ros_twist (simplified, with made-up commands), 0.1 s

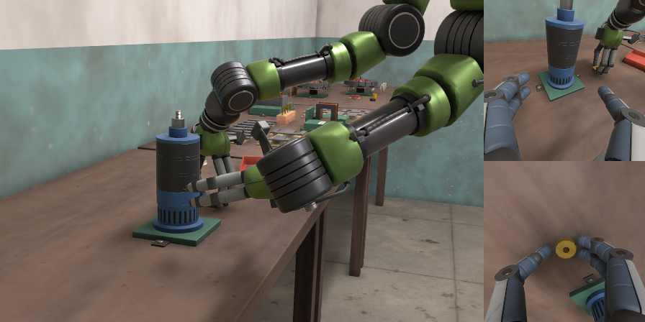R 506 3 18, -4 3 -100, -86 50 5, 40, tips 0 -29 145, 12 28 147, -12 28 147. L 405 227 105, 80 -50 -34, -53 -85 0, 105, tips 0 62 146, 12 -60 147, -12 -60 147. Base. Camera 136 1079 357, 27 -94 -23, -96 -28 2

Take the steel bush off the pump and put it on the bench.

right_twist: {linear: {x: 0.000, y: 0.000, z: 0.071}, angular: {x: 0.00, y: 0.00, z: 0.00}}
right_gripper: {position: 0.041}
right_thumb: {thumb_x: 0.000, thumb_y: 0.000, thumb_z: 0.000}
right_index: {index_x: 0.000, index_y: 0.000, index_z: 0.000}
right_middle: {middle_x: 0.000, middle_y: 0.000, middle_z: 0.000}
left_twist: {linear: {x: 0.000, y: 0.000, z: 0.000}, angular: {x: 0.00, y: 0.00, z: 0.00}}
left_gripper: {position: 0.105}
left_thumb: {thumb_x: 0.000, thumb_y: 0.000, thumb_z: 0.000}
left_index: {index_x: 0.000, index_y: 0.000, index_z: 0.000}
left_middle: {middle_x: 0.000, middle_y: 0.000, middle_z: 0.000}
cmd_vel: {linear: {x: 0.000, y: 0.000}, angular: {z: 0.00}}
